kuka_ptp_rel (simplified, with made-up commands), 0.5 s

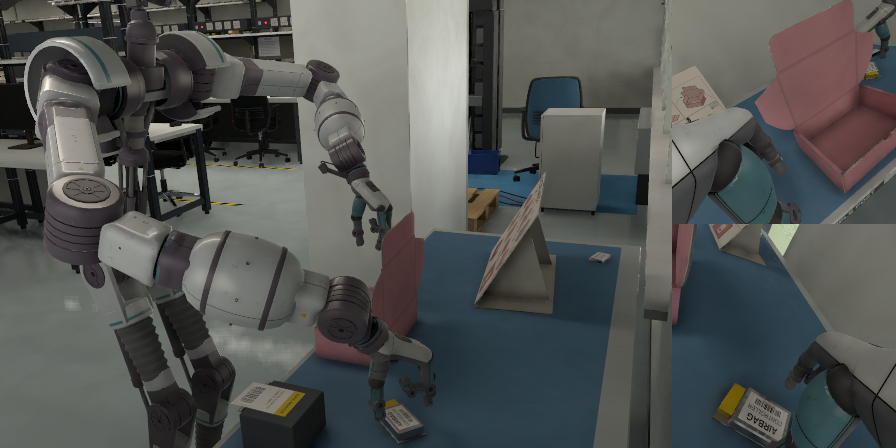R joints 75 44 -86 67 100 -37 -38, 801 -277 57, 0 -1 -100, 66 75 -1, 50, tips 21 9 154, 22 106 155, 9 54 93. L joints 80 74 -100 127 37 -38 66, 518 242 164, -5 -20 -98, -97 23 0, 24, tips 22 -27 153, 22 -88 155, 9 -54 93. Torso joints 547. Base. Camera 1150 -1190 714, -43 85 -30, 90 44 -6

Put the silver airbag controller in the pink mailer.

R: PTP_REL {A1 -1.91, A2 -0.05, A3 -1.09, A4 1.03, A5 -1.72, A6 3.30, A7 1.93}
R: GRIP(50.4)
L: PTP_REL {A1 -0.07, A2 -0.13, A3 0.00, A4 -0.12, A5 -0.07, A6 0.02, A7 0.07}
L: GRIP(23.2)
